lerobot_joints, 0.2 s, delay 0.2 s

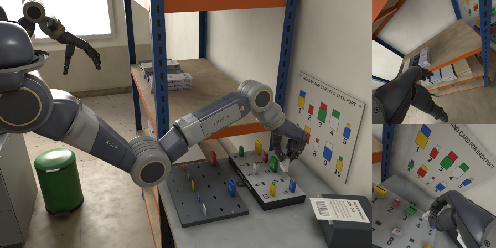R joints 2 51 7 58 -11 -70 8, 698 -279 98, 3 0 -100, 96 -28 3, 6, tips 15 36 124, 23 58 125, 6 57 125, -10 42 56, -22 42 51. L joints -87 -60 135 130 76 -107 15, 327 355 259, 0 0 -100, -100 0 0, 96, tips 15 12 123, 21 -106 124, 4 -106 125, -13 -107 122, -28 -104 102. Torso joints 635. Base. Camera 66 -790 583, 46 77 -44, 85 -52 -2
{"right_j1.pos": 2.3, "right_j2.pos": 51.4, "right_j3.pos": 7.3, "right_j4.pos": 57.7, "right_j5.pos": -10.7, "right_j6.pos": -70.3, "right_j7.pos": 7.9, "right_grip.pos": 6, "right_thumb_x.pos": 15.2, "right_thumb_y.pos": 36.3, "right_thumb_z.pos": 123.8, "right_index_x.pos": 23.0, "right_index_y.pos": 57.8, "right_index_z.pos": 124.8, "right_middle_x.pos": 5.7, "right_middle_y.pos": 56.8, "right_middle_z.pos": 124.9, "right_ring_x.pos": -9.9, "right_ring_y.pos": 42.1, "right_ring_z.pos": 56.0, "right_little_x.pos": -22.0, "right_little_y.pos": 42.2, "right_little_z.pos": 51.0, "left_j1.pos": -86.6, "left_j2.pos": -60.3, "left_j3.pos": 135.4, "left_j4.pos": 129.6, "left_j5.pos": 76.3, "left_j6.pos": -107.2, "left_j7.pos": 15.3, "left_grip.pos": 100, "left_thumb_x.pos": 15.1, "left_thumb_y.pos": 12.0, "left_thumb_z.pos": 123.1, "left_index_x.pos": 21.1, "left_index_y.pos": -105.7, "left_index_z.pos": 124.2, "left_middle_x.pos": 4.0, "left_middle_y.pos": -106.2, "left_middle_z.pos": 125.3, "left_ring_x.pos": -12.5, "left_ring_y.pos": -106.9, "left_ring_z.pos": 121.5, "left_little_x.pos": -28.1, "left_little_y.pos": -104.4, "left_little_z.pos": 102.2, "t1.pos": 634.5, "forward.pos": 0.0, "left.pos": 0.0, "turn_left.pos": 0.0}

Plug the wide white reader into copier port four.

{"right_j1.pos": 2.4, "right_j2.pos": 49.3, "right_j3.pos": 7.2, "right_j4.pos": 55.7, "right_j5.pos": -10.9, "right_j6.pos": -65.9, "right_j7.pos": 8.6, "right_grip.pos": 0, "right_thumb_x.pos": 16.5, "right_thumb_y.pos": 51.7, "right_thumb_z.pos": 118.5, "right_index_x.pos": 21.8, "right_index_y.pos": 50.3, "right_index_z.pos": 122.0, "right_middle_x.pos": 5.4, "right_middle_y.pos": 48.9, "right_middle_z.pos": 121.2, "right_ring_x.pos": -10.6, "right_ring_y.pos": 42.8, "right_ring_z.pos": 55.4, "right_little_x.pos": -21.7, "right_little_y.pos": 42.2, "right_little_z.pos": 50.9, "left_j1.pos": -86.6, "left_j2.pos": -60.3, "left_j3.pos": 135.3, "left_j4.pos": 129.6, "left_j5.pos": 76.3, "left_j6.pos": -107.2, "left_j7.pos": 15.3, "left_grip.pos": 100, "left_thumb_x.pos": 15.1, "left_thumb_y.pos": 12.0, "left_thumb_z.pos": 123.1, "left_index_x.pos": 21.1, "left_index_y.pos": -105.7, "left_index_z.pos": 124.2, "left_middle_x.pos": 4.0, "left_middle_y.pos": -106.2, "left_middle_z.pos": 125.3, "left_ring_x.pos": -12.5, "left_ring_y.pos": -106.9, "left_ring_z.pos": 121.5, "left_little_x.pos": -28.1, "left_little_y.pos": -104.4, "left_little_z.pos": 102.2, "t1.pos": 634.5, "forward.pos": 0.0, "left.pos": 0.1, "turn_left.pos": 0.0}
